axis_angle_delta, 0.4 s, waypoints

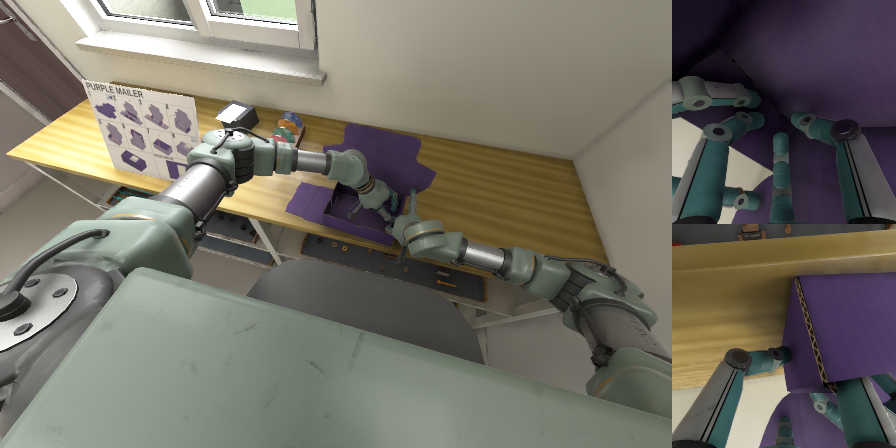R 495 -89 40, 61 11 -79, 40 81 42, 75, tips 0 2 140, 19 14 151, -95 57 129. L 533 -43 44, 11 -56 -82, 18 82 -54, 28, tips 0 18 147, 20 -22 150, -13 -12 147. Base. Head 15 59. Camera 93 16 659, 49 13 -86, 26 -97 0

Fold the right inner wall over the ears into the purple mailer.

right position: -0.1 0.1 0.0; rotation: -0.63 -0.30 0.72 0.4; gripper: 6.2; thumb: 0.0 0.9 -0.7; index: -1.3 -1.0 -0.6; middle: -0.6 -0.3 -0.4
left position: -0.1 2.1 6.1; rotation: 0.72 0.66 -0.18 0.2; gripper: 1.9; thumb: 0.0 -0.1 -0.1; index: -0.6 1.1 -0.3; middle: -0.1 0.3 -0.1
base: 0.0 0.0 0.0
head: -0.1 0.0
